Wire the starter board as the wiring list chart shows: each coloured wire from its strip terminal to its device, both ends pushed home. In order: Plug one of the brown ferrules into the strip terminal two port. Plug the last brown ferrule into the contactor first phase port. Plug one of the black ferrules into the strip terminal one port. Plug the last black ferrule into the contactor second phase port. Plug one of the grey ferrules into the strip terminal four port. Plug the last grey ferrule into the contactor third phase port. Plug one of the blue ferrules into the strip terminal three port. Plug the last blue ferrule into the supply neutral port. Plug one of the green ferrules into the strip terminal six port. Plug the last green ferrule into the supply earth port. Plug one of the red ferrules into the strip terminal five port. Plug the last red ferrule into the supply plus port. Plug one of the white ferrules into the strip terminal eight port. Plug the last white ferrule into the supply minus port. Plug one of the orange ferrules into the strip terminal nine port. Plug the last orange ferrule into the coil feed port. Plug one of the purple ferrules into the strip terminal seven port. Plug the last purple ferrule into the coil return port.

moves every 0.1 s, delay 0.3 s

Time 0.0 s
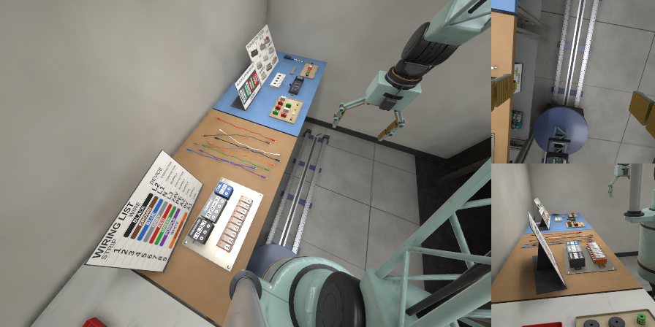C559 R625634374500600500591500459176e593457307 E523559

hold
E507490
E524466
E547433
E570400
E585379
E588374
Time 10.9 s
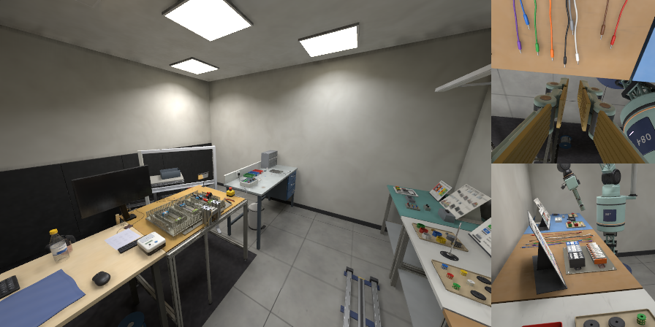C513 R664664218470593523440500420018e640478196 E555514

E469513
E437525
E403538
E375550
E355558
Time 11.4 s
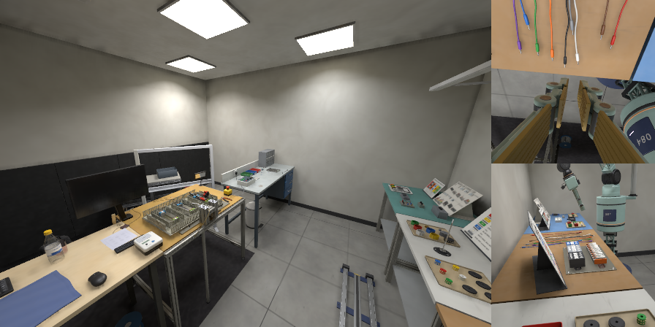C515 R664663229469593521445500417018e641477205 E551516

E344562
E345562
E357557
E380548
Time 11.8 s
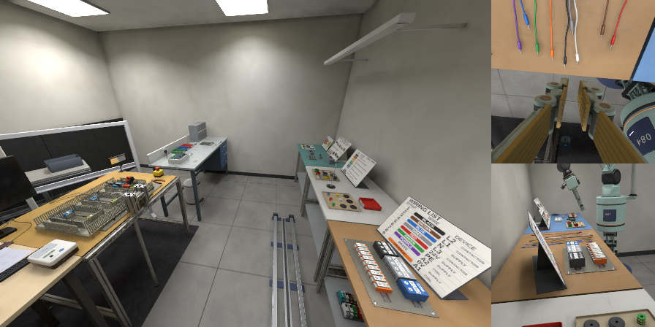C529 R635658322463593499502500400018e629472289 E517529

E411536
E446522
hold
hold
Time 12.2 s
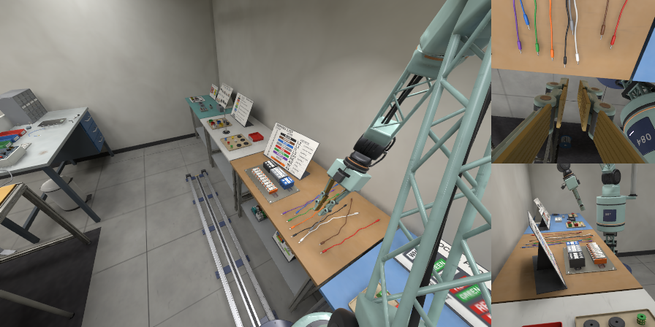C540 R573653377467593481550500413018e584468346 E488541

hold
hold
hold
hold
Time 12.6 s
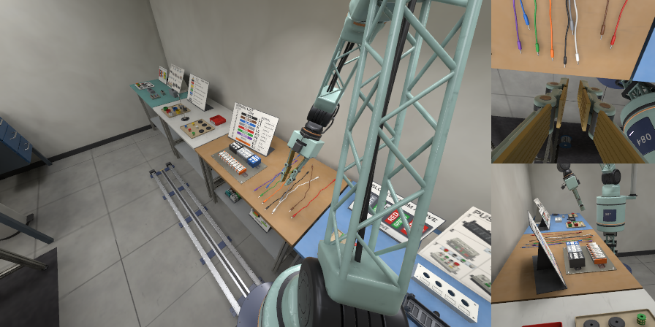C543 R553652386470593477561500421018e568467356 E480544

R505506500497500502500
R512513501494500505500
R519521502490500509500
R523525501488499511500
R525528501487499513500
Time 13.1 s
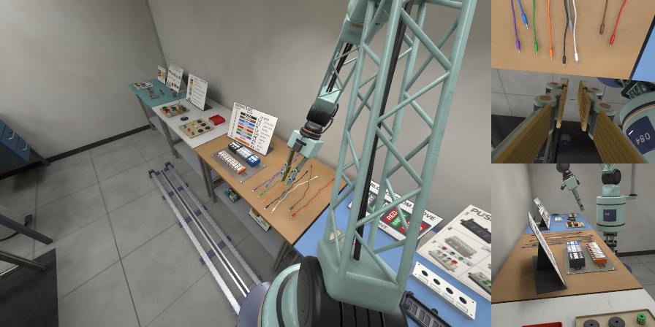C543 R555655386468591474561499421018e571471360 E480544

R525529501488499513500
R525529502489500513500
R524528501490500513500
R524530501491499514500
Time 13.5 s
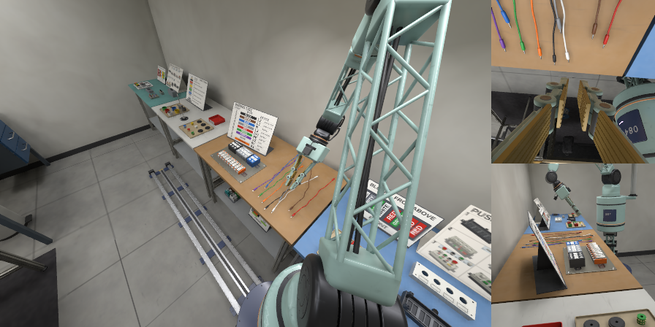C543 R566667386451576457563496422018e589491377 E480544

R523532500491499513500
R521535500492499512500
R514537499495500510500
R507536497497500507500
